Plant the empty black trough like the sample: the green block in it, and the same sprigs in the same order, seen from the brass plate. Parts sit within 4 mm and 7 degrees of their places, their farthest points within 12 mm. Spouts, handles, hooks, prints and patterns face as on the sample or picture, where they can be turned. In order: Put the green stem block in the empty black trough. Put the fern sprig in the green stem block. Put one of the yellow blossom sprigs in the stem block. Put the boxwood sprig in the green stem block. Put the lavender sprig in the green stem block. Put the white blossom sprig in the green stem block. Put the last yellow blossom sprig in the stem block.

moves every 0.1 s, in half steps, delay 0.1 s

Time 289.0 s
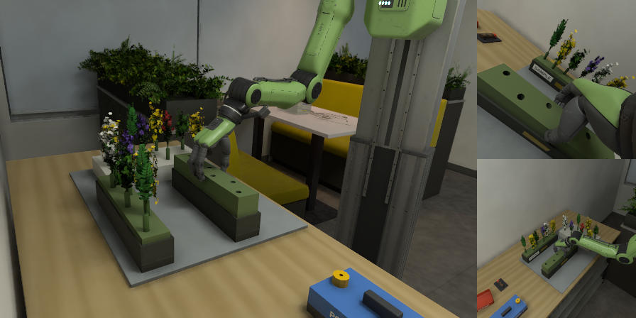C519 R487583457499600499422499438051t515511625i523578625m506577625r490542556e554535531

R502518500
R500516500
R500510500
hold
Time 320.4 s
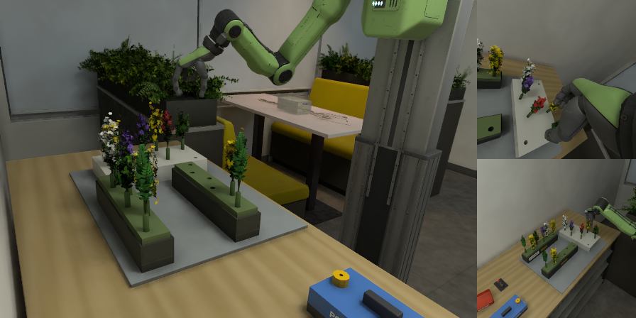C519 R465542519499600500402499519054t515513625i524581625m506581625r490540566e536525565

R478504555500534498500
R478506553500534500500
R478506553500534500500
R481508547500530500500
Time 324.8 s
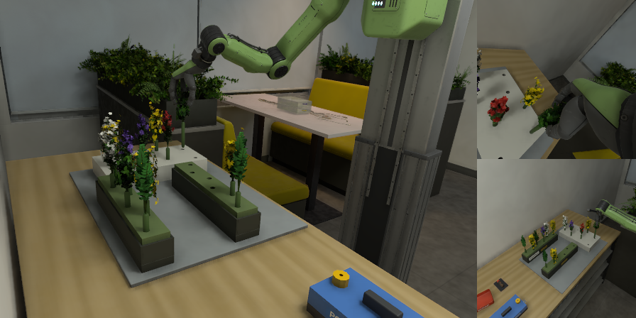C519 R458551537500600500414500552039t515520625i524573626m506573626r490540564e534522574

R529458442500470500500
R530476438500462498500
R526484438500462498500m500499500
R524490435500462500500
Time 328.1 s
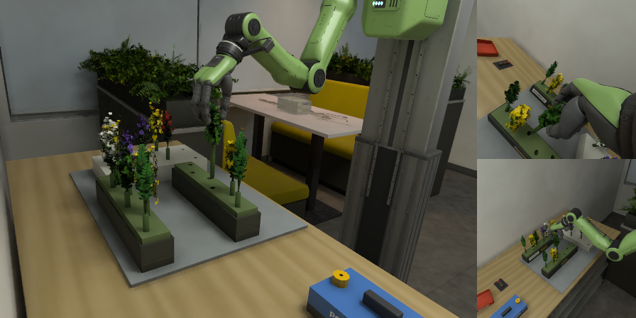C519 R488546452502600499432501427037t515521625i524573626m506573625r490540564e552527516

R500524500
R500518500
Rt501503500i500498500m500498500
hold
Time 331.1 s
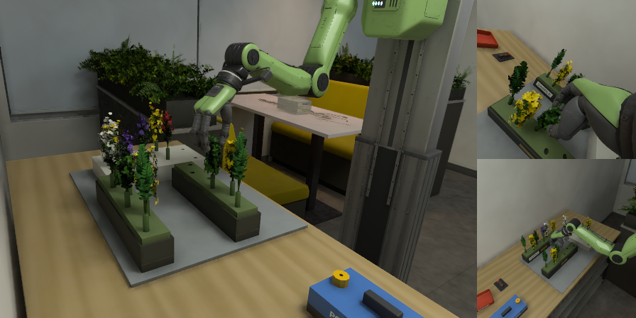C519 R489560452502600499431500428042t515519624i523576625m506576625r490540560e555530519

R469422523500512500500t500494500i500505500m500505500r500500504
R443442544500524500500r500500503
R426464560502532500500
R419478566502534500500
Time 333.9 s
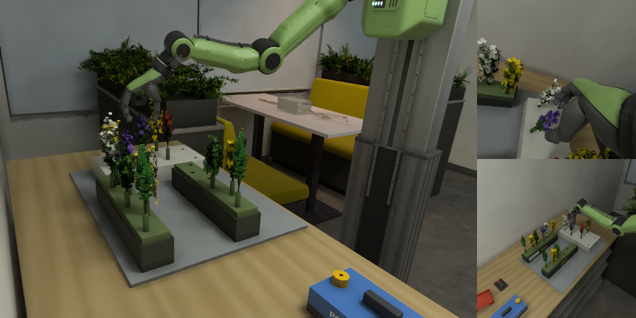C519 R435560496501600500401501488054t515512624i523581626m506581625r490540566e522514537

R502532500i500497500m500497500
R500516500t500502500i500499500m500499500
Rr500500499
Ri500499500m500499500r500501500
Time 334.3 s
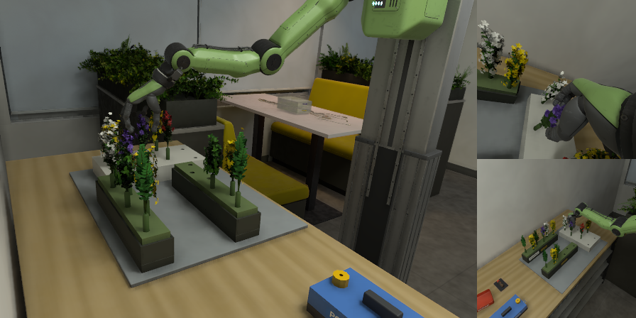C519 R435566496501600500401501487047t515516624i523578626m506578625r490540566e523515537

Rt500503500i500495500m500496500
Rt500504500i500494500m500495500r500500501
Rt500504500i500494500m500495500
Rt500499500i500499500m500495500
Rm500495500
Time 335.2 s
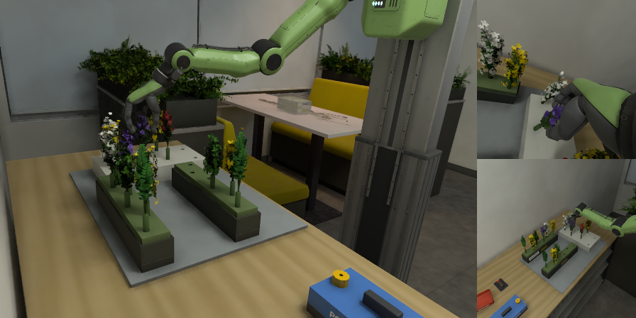C519 R435566496501600500401501487039t515518625i524572626m506572626r490540566e523515537

hold
Rr500500499
R500498498
R500484498
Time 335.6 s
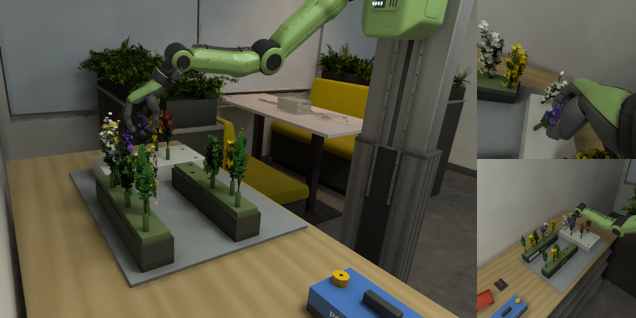C519 R435566496501600500401501487038t515519625i524572625m506572626r490540564e523515537

R500468498500502502500
R500452500500504502500
R502442500500504500500
R507430497500504500500
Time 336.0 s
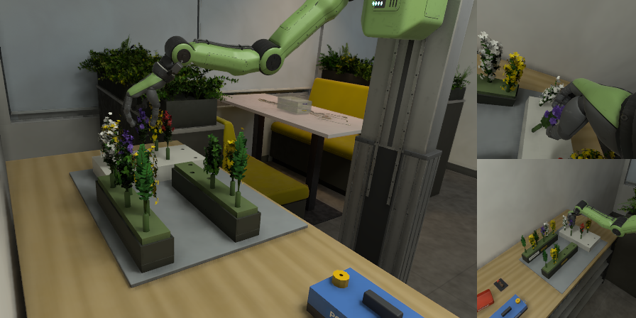C519 R435560496500600500401500488038t515519625i524572625m506572626r490540564e522515537

R516426493t501502500
R540430483500496500500
R562440473500490498500
R580454464500484498500
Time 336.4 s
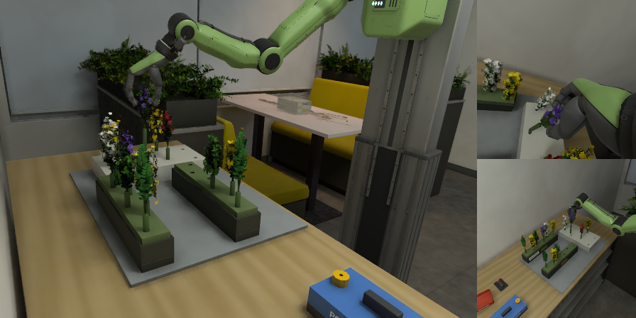C519 R439545494500600500401500489038t515519625i524572625m506572626r490540564e522515538

R585464459500480500500
R588476455500476500500
R584480451500472498500
R586484445500468498500
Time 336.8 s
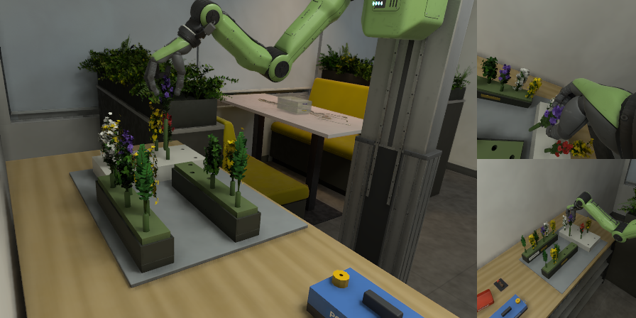C519 R456537486500600500403500475038t515519625i524572625m506572626r490540564e530521536

R584490442500466498500
R582496442500466498500
R575502445500468498500
R564508453498472500500
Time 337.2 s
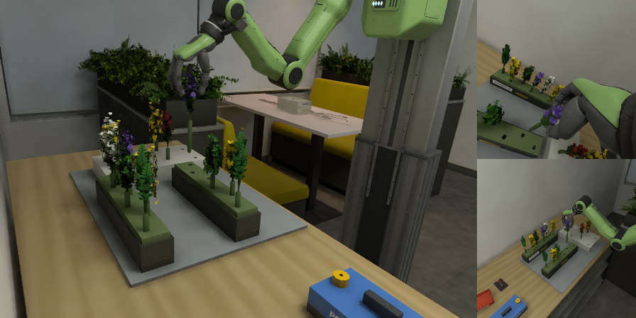C519 R474534475500600501412501453038t515519625i524572625m506572626r490540564e539525529

R550514462498476500500t500503499i500498500m500499499
R531518477500484500500
R514514488m500499500
R505510495
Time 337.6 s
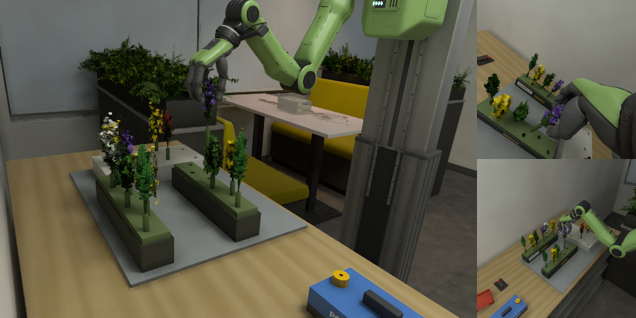C519 R484537467500600500421500438037t515520624i524572625m506571625r490540564e547528524

hold
hold
hold
hold
R504516501502498500500
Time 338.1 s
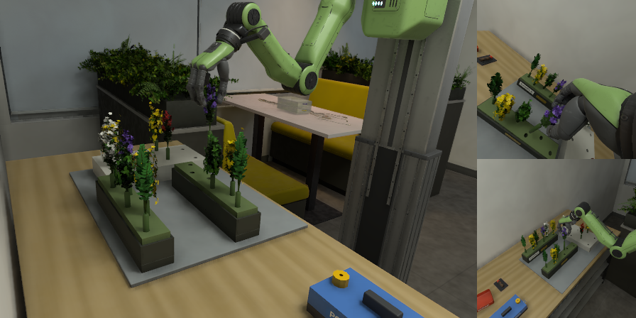C519 R485538466500600500422500438036t515520624i524572626m506571625r490540564e548529524

R506534501502496498500
R504544501
R502546500500498500500
R502538500
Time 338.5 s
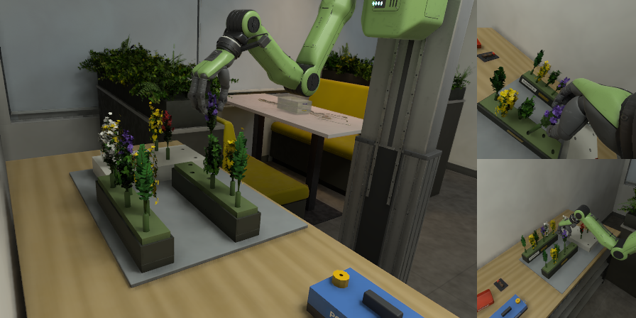C519 R485544466501600501423502437036t515520624i524571626m506571625r490540564e550530525

R500524500
R500510500
hold
hold
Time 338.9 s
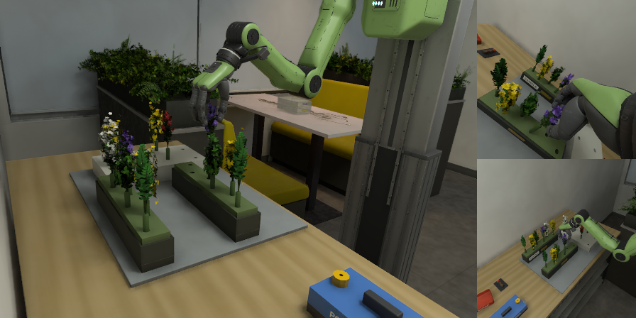C519 R486550466501600501423501436036t515520624i524571626m506571625r490540564e552531527

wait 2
R500506500t501506499i499495499m500497499
R500514500t502513498i499492499m500494498r500501498
R500528500t502520496i499489498m500491497r500500497
R500542500r500500497
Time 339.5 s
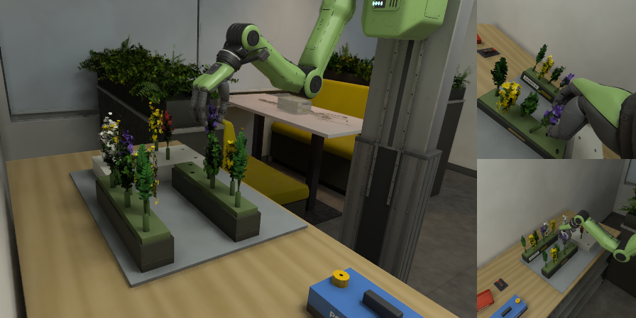C519 R486551466501600501423501436034t515521624i524570625m506569625r490541563e552531527

R500552500t502520495i499488497m500492497r500500497
R500554500r500501497
R500544502t502517496m499492498
R500534502r500501498
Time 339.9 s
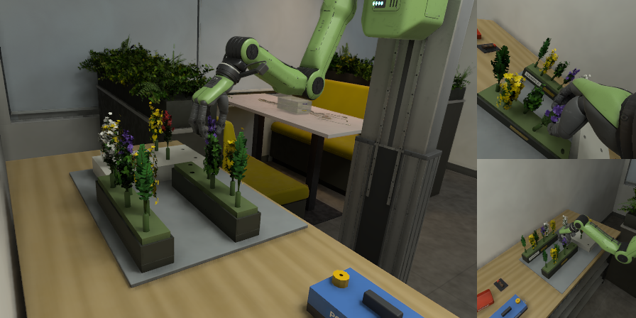C519 R486558466501600501423501436029t515525624i524569625m507568624r490541560e555533529

R502522502
hold
Rt503516496r500501498
hold
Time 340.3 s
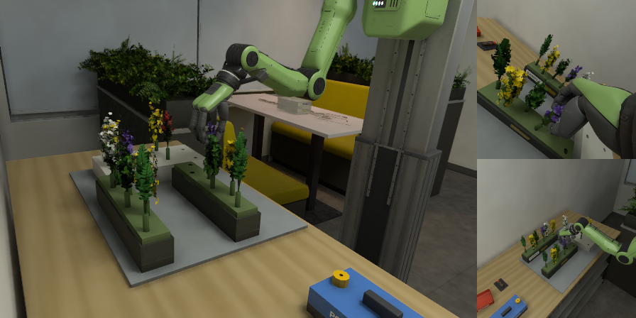C519 R486562466500600501423500436026t514526623i524567625m506566624r490542557e555533529

R500512500t503512497i499493498m500496498r500501499
R500506500t501504500i500498500m500499500r500500501
R500500502t500499500i500501500m500501500r500499501
R500500502t500498500i500502500m500502500r500499501
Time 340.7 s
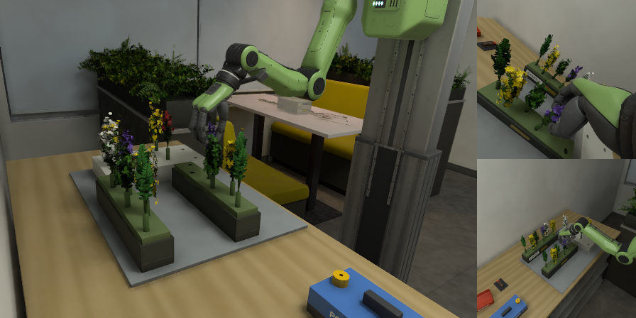C519 R486562466500600501423501436027t515525623i524568625m506566624r490543556e555533529

R500498500t500497500i500503500m500503500
R500486500t500497500i500504500m500504500
R500468500500500500500t500492500i500507500m500508500r500499504
R500442500t500494500m500507500r500499505
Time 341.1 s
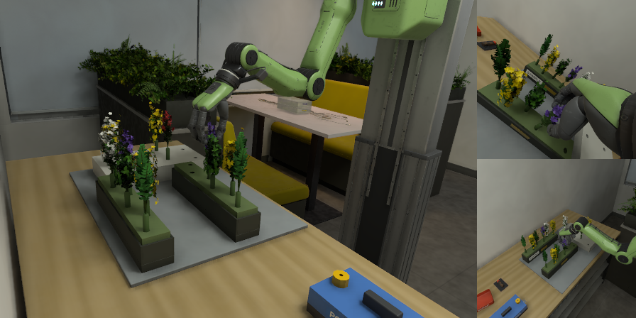C519 R486561466501600501423501436035t514521624i524572625m506570624r490542557e555533529

R500420500m500505501r500499506
R498406500t501496501i500505500m500506501r500499505
R498400500r500499504
R500398500
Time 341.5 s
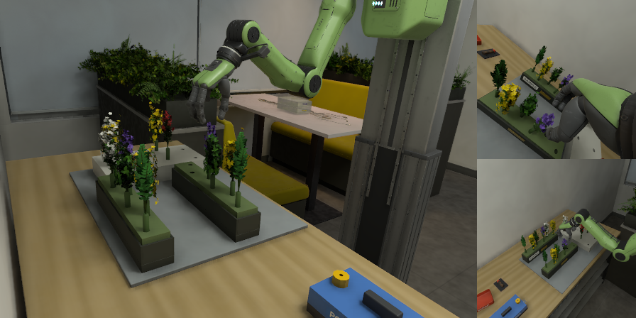C519 R486546466501600501423501436048t514515624i524578625m506578625r490540564e551530526

R500400500t500499500r500500501
R500406498500502498500
R500414498
R500434500
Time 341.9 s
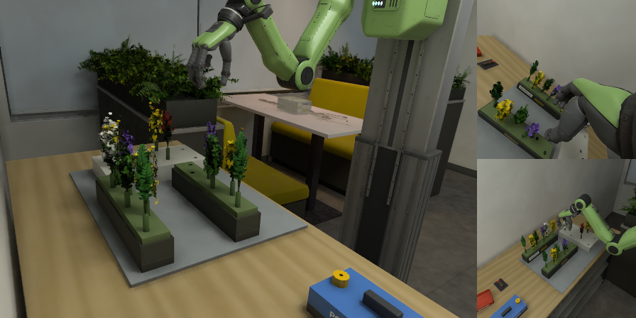C519 R485527466501600501423501436053t515513625i524581625m506581625r490540566e543524519

R500456500
R500478500
hold
hold
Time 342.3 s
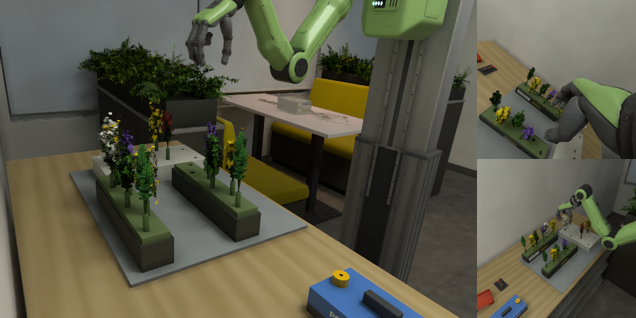C519 R485514466501600501422502437054t515513624i524581625m506581625r490540566e538519515

hold
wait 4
R500506498
R500516498e502516500
R500530500e500532500
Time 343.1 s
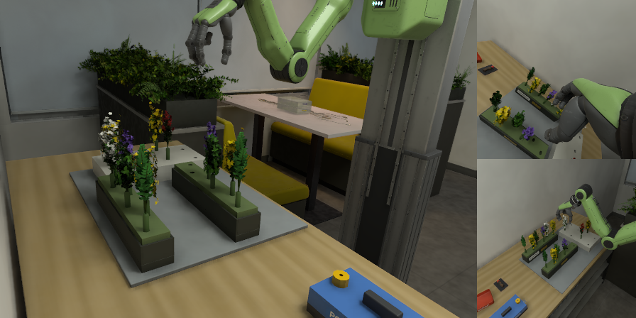C519 R485514466501600501422502437054t515513624i524581625m506581625r490540566e538519515

R500544500e500544502
R498552500e503548505
R500552500e505548505
R500542500e502544502
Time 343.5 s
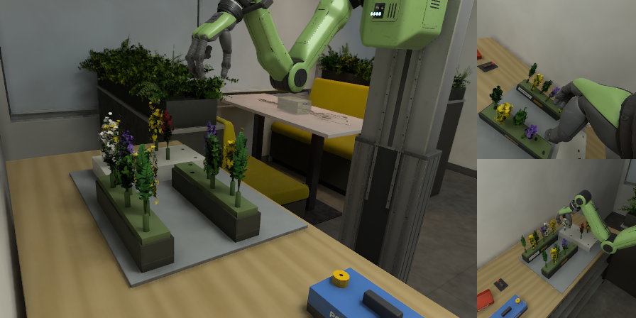C519 R485523466501600501422502437054t515513624i524581625m506581625r490540566e539527515

R500536500e498540500
R500538500e500540500
R500540500e500540500
R500540500e500542500
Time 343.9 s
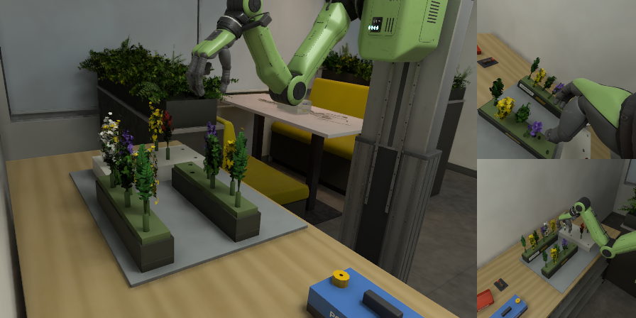C519 R485532466501600501422502437054t515513624i524581625m506581625r490540566e539536516

R500536500e498540498
R500528500e495536495
R500514500e497520495
hold
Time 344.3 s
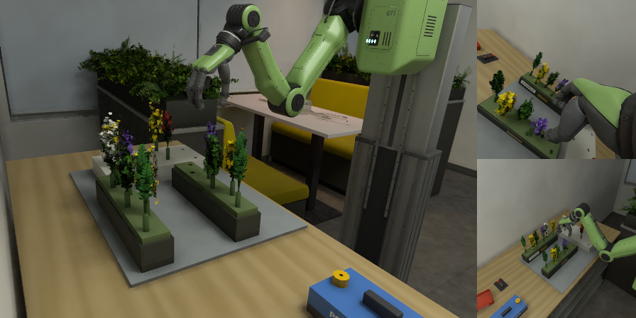C519 R485540466501600501422502437054t515513624i524581625m506581625r490540566e538545515

hold
hold
hold
R485502503500506500500
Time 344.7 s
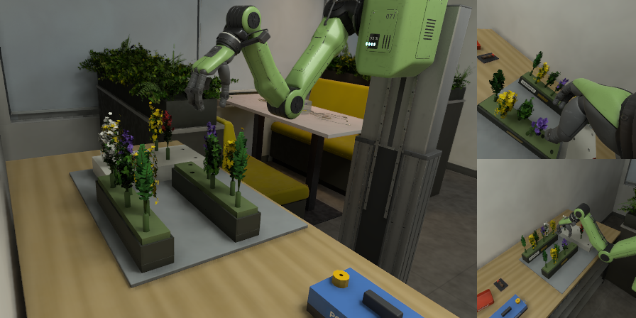C519 R485540466501600501422502437054t515513624i524581625m506581625r490540566e538545515

R468502508500512500500
R442502518500522500500
R420502524500528502500
R405502529500530502500
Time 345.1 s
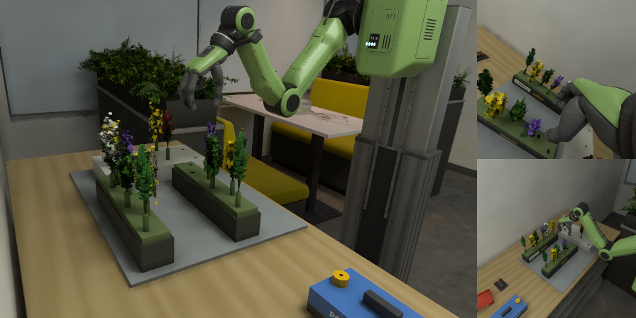C519 R479541468502600501417502444054t515513624i524581625m506581625r490540566e534544517

R399504530499530504500
R396504532497526506500
R396504534497524508500
R398504534499520508500
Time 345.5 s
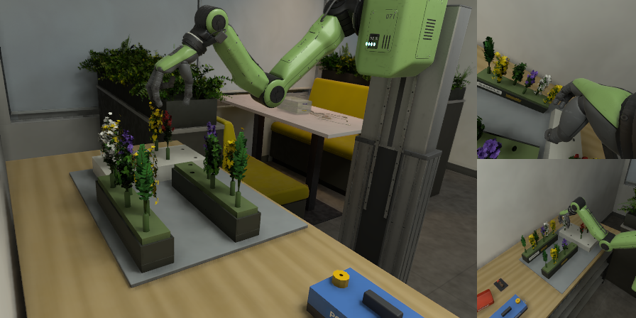C519 R458542474500600500407500463054t515513624i524581625m506581625r490540566e524537523

R398504534499518508500
R398506532499516508500
R398508532499512506500
R401508530499510504500
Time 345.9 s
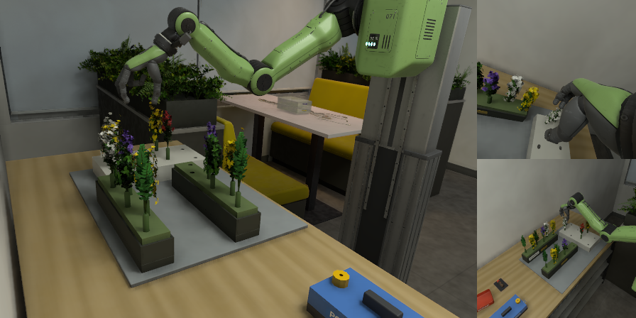C519 R436543482496600499403496476054t515513624i524581625m506581625r490540566e515529526

R409510528499508504500
R431514522
R457516514
R480508507
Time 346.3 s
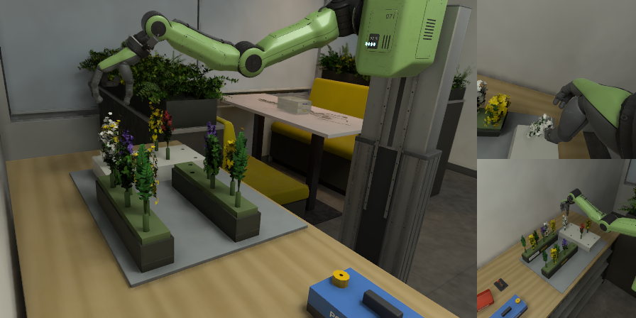C519 R417545488494600499402494482054t515513624i524581625m506581625r490540566e507516526

R496502501
hold
hold
R500512500
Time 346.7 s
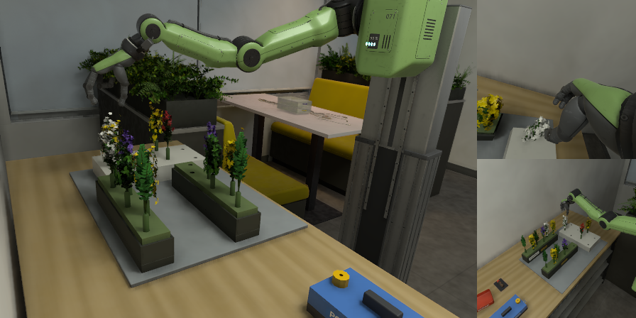C519 R414546488494600499402493482054t515513624i524581625m506581625r490540566e506513526

R500524500
R502542500
R502552498
R500558498
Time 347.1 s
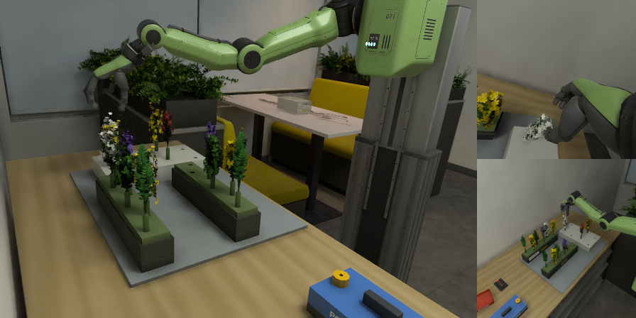C519 R414551489493600499402493481054t515513624i524581625m506581625r490540566e507515526

R500554500t500504500i499496500m500496500
R500544500t500502500i499499500m500499500
R500530498500498500500t500503500i500497500m500497500
R500514498i500499500m500499500
